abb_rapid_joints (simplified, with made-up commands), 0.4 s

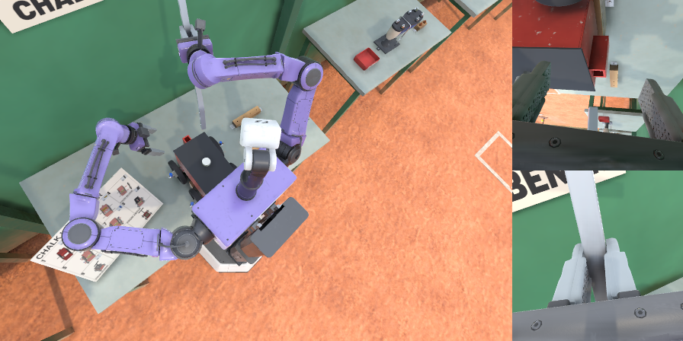R joints 156 32 70 103 35 112 45, 524 -175 650, 87 -41 -26, -43 -91 0, 20. L joints 106 47 81 101 -23 -87 -37, 463 77 291, -21 -53 -82, 93 -36 0, 94. Torso joints 744. Base. Camera -37 225 1321, 13 -33 -93, -70 -70 15
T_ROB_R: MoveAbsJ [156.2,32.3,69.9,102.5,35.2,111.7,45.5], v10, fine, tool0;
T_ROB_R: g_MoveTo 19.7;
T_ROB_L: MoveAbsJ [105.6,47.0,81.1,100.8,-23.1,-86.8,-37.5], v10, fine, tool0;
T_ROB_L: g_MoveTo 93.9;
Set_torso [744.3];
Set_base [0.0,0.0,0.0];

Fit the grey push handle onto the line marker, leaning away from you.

T_ROB_R: MoveAbsJ [148.9,26.9,79.1,104.0,34.1,100.8,52.7], v300, fine, tool0;
T_ROB_R: g_MoveTo 9.4;
T_ROB_L: MoveAbsJ [105.6,47.1,81.1,101.0,-23.1,-86.7,-37.5], v10, fine, tool0;
T_ROB_L: g_MoveTo 94.0;
